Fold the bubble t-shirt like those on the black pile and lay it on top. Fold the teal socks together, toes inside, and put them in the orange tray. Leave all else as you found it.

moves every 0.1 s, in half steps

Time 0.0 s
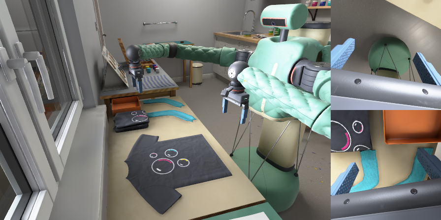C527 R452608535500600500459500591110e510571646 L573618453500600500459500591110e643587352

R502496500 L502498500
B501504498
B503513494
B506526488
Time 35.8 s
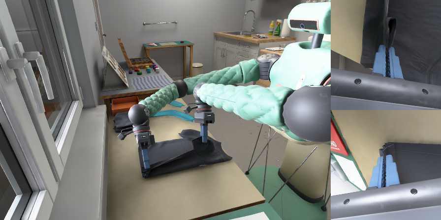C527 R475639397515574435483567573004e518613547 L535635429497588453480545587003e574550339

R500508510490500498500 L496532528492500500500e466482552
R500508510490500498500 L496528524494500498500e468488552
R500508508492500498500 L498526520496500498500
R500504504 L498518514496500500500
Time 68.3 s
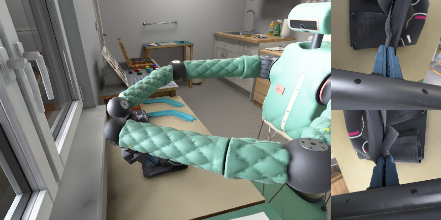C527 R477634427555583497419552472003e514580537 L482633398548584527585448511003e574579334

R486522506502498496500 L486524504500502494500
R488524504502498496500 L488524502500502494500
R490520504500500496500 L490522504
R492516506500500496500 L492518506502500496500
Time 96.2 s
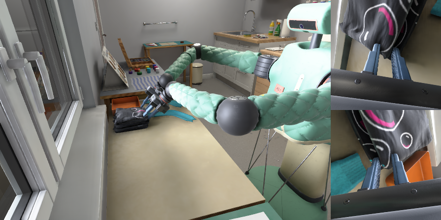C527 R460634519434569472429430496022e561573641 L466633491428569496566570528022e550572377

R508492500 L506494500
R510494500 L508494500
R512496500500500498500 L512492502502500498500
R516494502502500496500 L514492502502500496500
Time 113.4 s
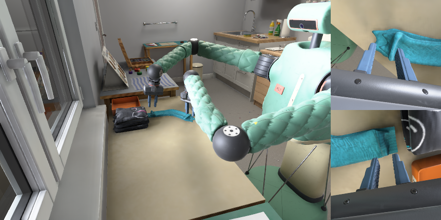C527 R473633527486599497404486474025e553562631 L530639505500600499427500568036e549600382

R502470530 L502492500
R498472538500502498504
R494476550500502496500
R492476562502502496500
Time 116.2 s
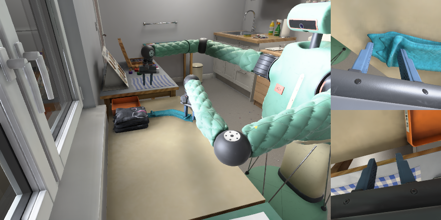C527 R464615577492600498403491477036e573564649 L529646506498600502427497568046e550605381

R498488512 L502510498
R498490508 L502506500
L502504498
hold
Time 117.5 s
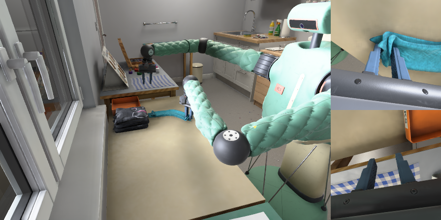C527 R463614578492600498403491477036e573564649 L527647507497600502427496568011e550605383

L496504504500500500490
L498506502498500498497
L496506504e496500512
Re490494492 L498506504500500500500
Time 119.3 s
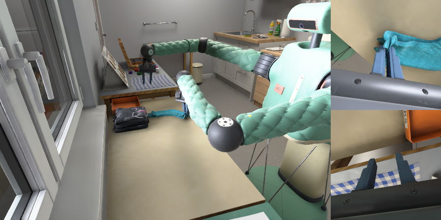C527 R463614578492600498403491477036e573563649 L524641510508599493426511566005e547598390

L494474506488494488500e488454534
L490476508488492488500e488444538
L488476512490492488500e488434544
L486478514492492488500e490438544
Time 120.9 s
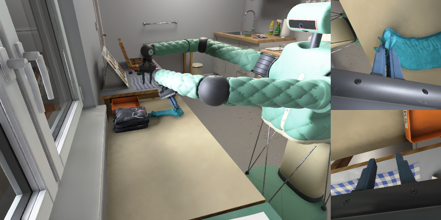C527 R463615578492600498403491477036e573563649 L510635520545586475425551541004e543569421

L488508506494494490500
L488512506494494490500e500524548
L488512508494494490500e502516552
L488514506494494490500e502512556
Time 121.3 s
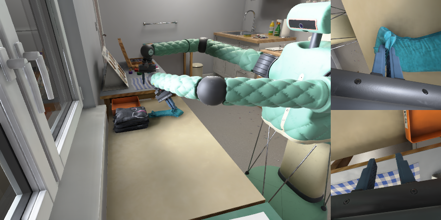C527 R463614578492600498403491477036e573563649 L507638521552581473427559536004e543572427

L490514504496494490500e502512552
L494510502
L496504502498498496500
hold
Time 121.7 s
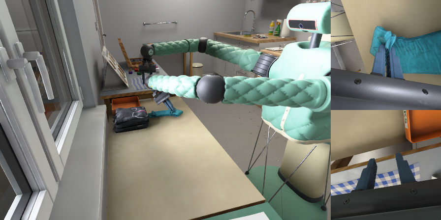C527 R463614578492600498403491477036e573563649 L506641522556578473429562533004e543572432

hold
hold
L500500498
L498504500
L498506502
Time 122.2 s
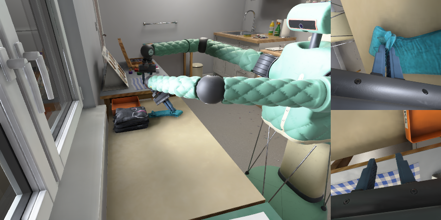C527 R463614578492600498403491477036e573563649 L505642522557578473430563533004e543573433

L498504502500498500510
L500498500500498500505
L500494498500500502513
L502492498
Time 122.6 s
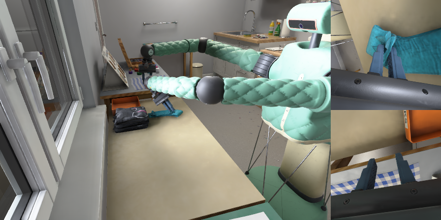C527 R463615578492600498403491477036e573563649 L504642523557578473429563532009e543573434

L502492498502500502500
L500494498502500504500
L498496500502500506500
L498496502502500504500
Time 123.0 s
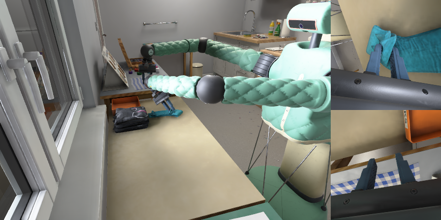C527 R463614578492600498403491477036e573563649 L504642523555580474428561533017e543572433

L494496502502500504500
L490496504504500508500
L488496506506500512500
L484494508506500512500
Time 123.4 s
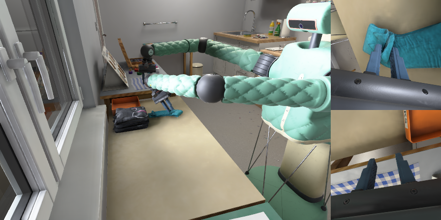C527 R463615578492600498403491477036e573563649 L502641524551583476425556535017e543571433

L480494510506500512500
L478494512506500510500
L480494510504500510500
L484492506504500510500
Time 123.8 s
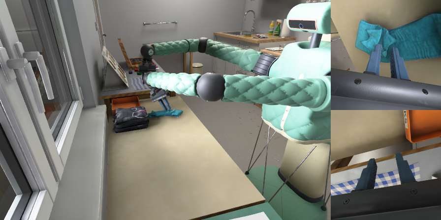C527 R463615578492600498403491477036e573563649 L497641526544587479421549537017e543570434

L490490502506500512500
L496484498508502514500
L500476494508506516505e502478488
L502466490508508518500
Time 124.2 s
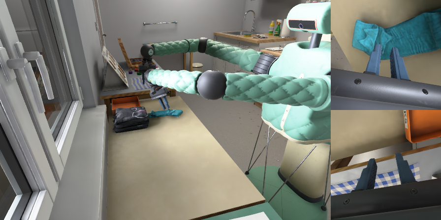C527 R463615578492600498403491477036e573563649 L495638527536592483417540540017e544566430

L504460486508508518500
L504458484508506516500
L506462480508506514504
L508466474510508514500
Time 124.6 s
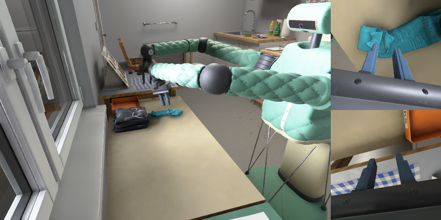C527 R463614578492600498403491477036e573563649 L496631524524596486416528546026e544558421

L514470466510512512500
L520472456508512512500e506482444
L526472446508512512505e508480436
L530472438508512512500e512482424
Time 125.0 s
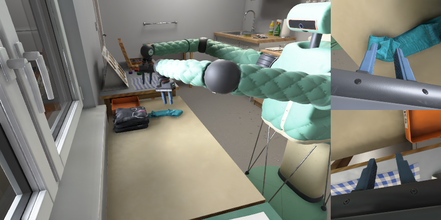C527 R463614578492600498403491477036e573563649 L499625515514599491418516555031e546552407

L532476432508512510500e514490420
L534474426508512510500e518490414
L536476428508510510504e520492418
L534478432506510508500e522496422
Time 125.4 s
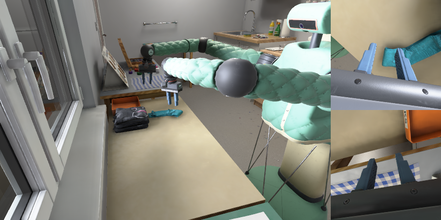C527 R463614578492600498403491477036e573563649 L506621501505600496422507562035e551547388

L532480434506508506500e522498428
L528484442504506506500
L526486448504506504504
L520488462502504502500
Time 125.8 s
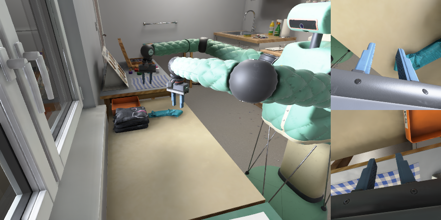C527 R463614578492600498403491477036e573563649 L511618490501600499424501566039e556545373

L514492474502502502500
hold
L504496496
hold
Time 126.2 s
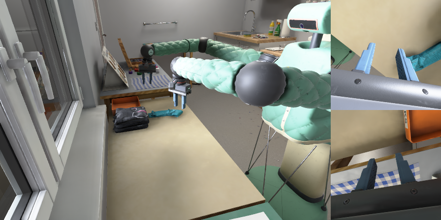C527 R463615578492600498403491477036e573563649 L513617486500600500425500567039e558545369

hold
R506498490 L506496492500502500500
R508498480 L508496486500504500504
R510502462 L512494476500506500500
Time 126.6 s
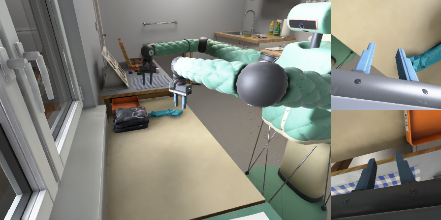C527 R464615576492600498403491477036e573563649 L514617484500600500427500568043e559545368

R512504448502500498500 L516492466500510500500
R516508434 L522492454500514500500e516504466
R518510424500500498500 L526490446500516500504
R520512418500500496500 L530488438500516500500
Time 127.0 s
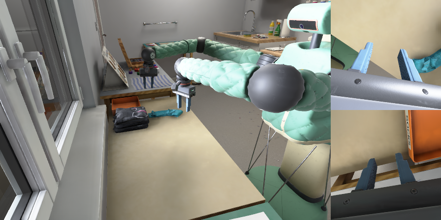C527 R466617564493600499403493477036e568562645 L517616476500600500433500574047e563545359

R520514414e450490458 L532488432500518500500
R520516412502500496500e450488456 L534490428500520500500
R520516412500500496504e450490454 L536488424500522500503
R520518416500500494500e450494452 L536488420500524500500
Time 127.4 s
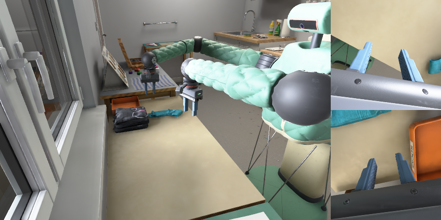C527 R470621544496600499403496477037e560560638 L524614460500600500446500584050e571546346

R518518424e452494452 L536486418500524500500
R514518436502500496500 L536488422498522500500
R512518448502500496500 L538488422498522498504
R510520458500500496500 L536488426500522498500e550510444
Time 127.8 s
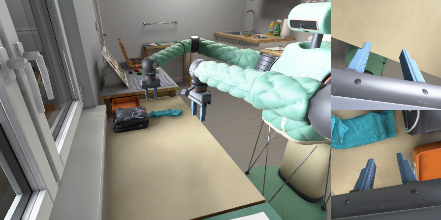C527 R473626532500600501403500477040e553558631 L532612444500600500460500592054e582547331

R508526466 L532488428500520500500
R508530470500500498500 L530488436500518500500
R506532472 L528490440500516500505
R504532472500500498500 L524492450500514500500
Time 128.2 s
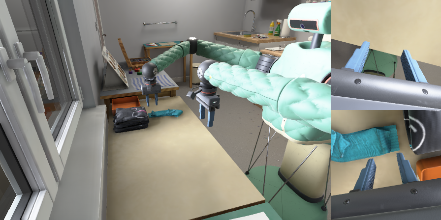C527 R474633526501600501403501477040e549560627 L537610431500600500472500596059e594549320

R504530476500500498500 L520492460498512500500
R504522484e482504480 L514494472498508500500
R504514492 L510494482500504500500
R504502494500500500500 L506496490
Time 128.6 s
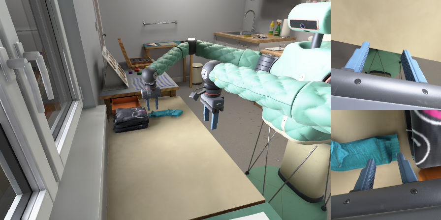C527 R474638523502600501403502478040e546561624 L540610426500600500477500597059e599550315

hold
R502496498
hold
hold
hold
L502498500
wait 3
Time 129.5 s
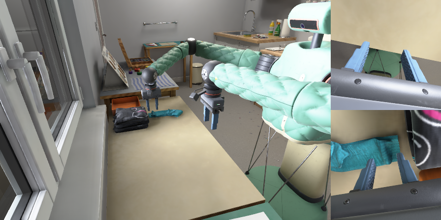C527 R474638523502600501403502477040e546561624 L540610426500600500477500597059e599550315

R500502498
R500510498
R498518498
R498524498
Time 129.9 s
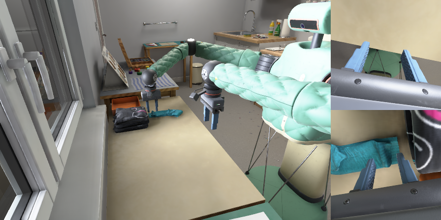C527 R473641522502600501403502477040e545562623 L540610426500600500477500597059e599550315

R498524496
R500522496
R500516498
R502512500
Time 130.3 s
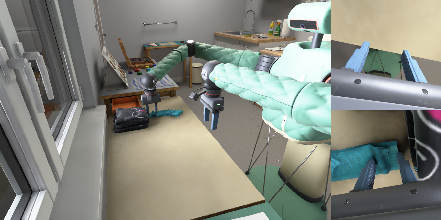C527 R473646522502600501403502477040e544564623 L540610426500600500477500597059e599550315

R502508500
R502506500
hold
hold
R504504500500500500494
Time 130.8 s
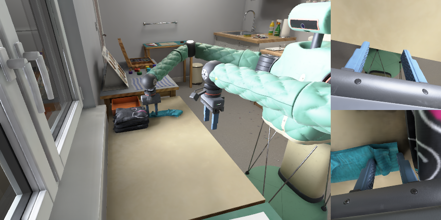C527 R473646522502600501403502477040e544565623 L540610426500600500477500597059e599550315

R506504500500500500489
R508504502
R510504502502500500483
R510504502
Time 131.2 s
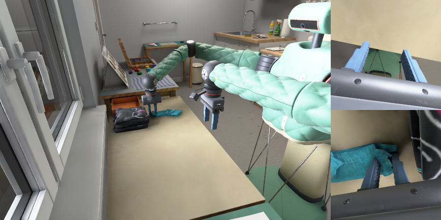C527 R474646522502600501403502478023e545565623 L540610426500600500477500597059e599550315

R508504500500500500492
R510504500
R508504500500500500495e494500492
R510504502
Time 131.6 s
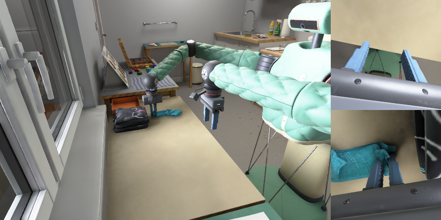C527 R475646523502600501403502478011e545565624 L540610426500600500477500597059e599550315

R508504502500500500496
R510504502
R510504500
R510504502
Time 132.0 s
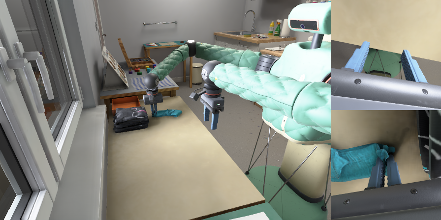C527 R476646523502600500403502478007e546564624 L540610426500600500477500597059e599550315

R510504502
hold
R506504500
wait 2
R506498500500500502500
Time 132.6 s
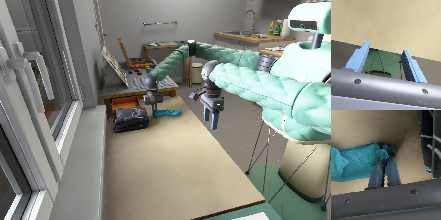C527 R477646523502600500403502478007e546565625 L540610426500600500477500597059e599550315

R506490500500502504500
R506480500500502508500
R508468500498504510500
R510464500498504510500
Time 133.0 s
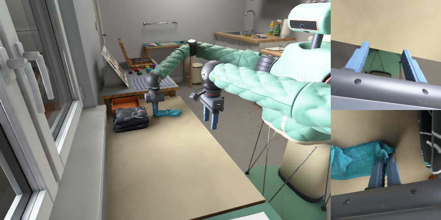C527 R478643523497600500402497479006e548564627 L540610426500600500477500597059e599550315

R510464502498504510500
R510470500498506512500e508492508
R512472502498512514500e508490506
R516474500500512512500
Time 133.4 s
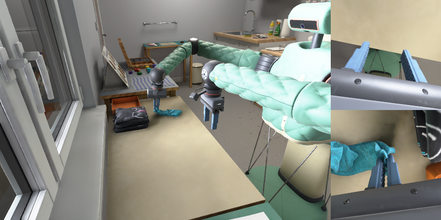C527 R479637524489599499402489484006e552562630 L540610426500600500477500597059e599550315

R518472502500512512500
R520474502500512512500
R522476504498512510500
R524480502498510510500
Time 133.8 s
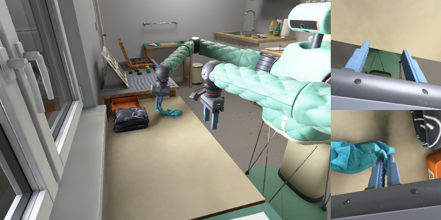C527 R483633524482598500402482492006e555561634 L540610426500600500477500597059e599550315

R526482502500510510500
R526486502500510512500
R528488502498512512500
R528494500500514512500
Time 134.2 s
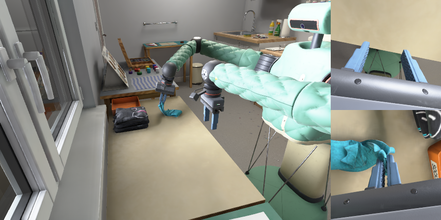C527 R488630525473596500404473500006e559561637 L540610426500600500477500597059e599550315

R530496500502514514500
R532498498502516514500e498494496
R534498498502516514500
R534498496502516516500
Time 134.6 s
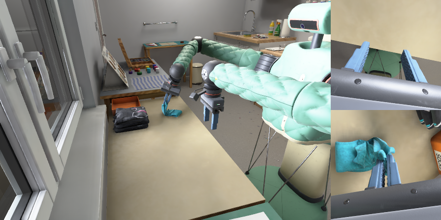C527 R494630525464593505407464510006e560560638 L540610426500600500477500597059e599550315

R536498496502516516500
R534498494502516514500
R530500494502516514500
R526502494502514512500
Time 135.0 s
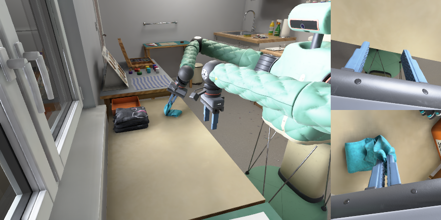C527 R501631524455589511414454520006e559561638 L540610426500600500477500597059e599550315

R526504494504512512500
R524508494504512510500
R524514492504512510500
R522516494504514510500
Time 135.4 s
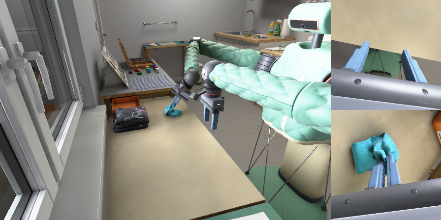C527 R505632523450585516419448526006e556561635 L540610426500600500477500597059e599550315

R522518492504512510500
R520516492504510510500
R518514494504508508500
R512510496502506506500e482500482
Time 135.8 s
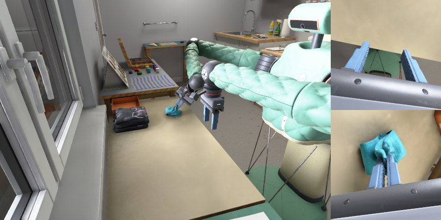C527 R509637522446581523425441531006e552562631 L540610426500600500477500597059e599550315

R508506498502506504500
R506500498
R504498498
hold
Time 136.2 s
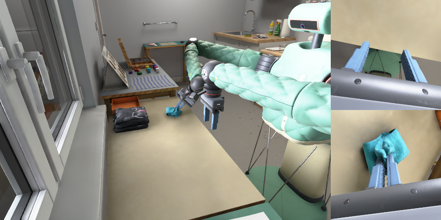C527 R510638522445580525427439532006e550562629 L540610426500600500477500597059e599550315

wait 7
R504498498
R508500496
R512502494
R514502494
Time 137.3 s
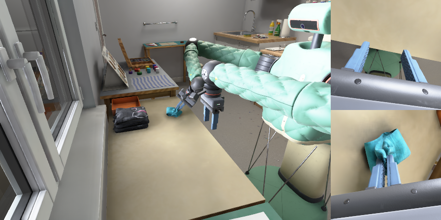C527 R511639521445580525427440532006e550562629 L540610426500600500477500597059e599550315

R512502494
R508502494
R506500496
hold
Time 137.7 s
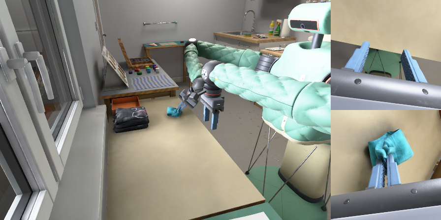C527 R512640520445580525427440532006e549562628 L540610426500600500477500597059e599550315

hold
hold
R502494500498500500503
R502494500498500500512
R502494498500500498500
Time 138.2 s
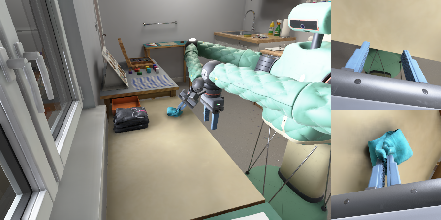C527 R512639520445580524427440533006e550563628 L540610426500600500477500597059e599550315

R502494498500500498500
R502494498498500496500
R506496498498500496500
R508498496498500496500
